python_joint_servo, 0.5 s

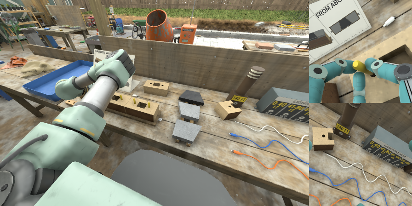R joints 115 80 -80 119 -130 92 -77, 504 -421 1185, 79 0 -62, 0 -100 0, 142, tips 0 -82 147, 71 41 147, -71 41 147. L joints 99 6 110 114 95 119 103, 497 520 946, 80 0 -61, -2 -100 -3, 10, tips 0 16 147, 10 -7 143, -8 -7 141. Torso joints 329. Base. Head 21 44. Camera 101 28 1367, 66 25 -70, 35 -94 0
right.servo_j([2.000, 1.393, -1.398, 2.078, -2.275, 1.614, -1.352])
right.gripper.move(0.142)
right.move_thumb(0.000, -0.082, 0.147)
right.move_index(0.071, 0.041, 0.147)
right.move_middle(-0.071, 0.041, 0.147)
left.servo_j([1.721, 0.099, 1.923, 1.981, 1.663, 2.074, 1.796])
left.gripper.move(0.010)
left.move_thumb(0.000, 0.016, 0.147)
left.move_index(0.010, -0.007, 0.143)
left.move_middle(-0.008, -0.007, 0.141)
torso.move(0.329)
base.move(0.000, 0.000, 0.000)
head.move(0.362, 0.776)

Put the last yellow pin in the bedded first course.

right.servo_j([2.002, 1.390, -1.397, 2.073, -2.275, 1.619, -1.355])
left.servo_j([1.653, 0.105, 1.967, 1.958, 1.738, 2.063, 1.785])
left.gripper.move(0.000)
left.move_thumb(0.000, 0.011, 0.144)
left.move_index(0.008, -0.004, 0.141)
left.move_middle(-0.008, -0.004, 0.140)
torso.move(0.328)
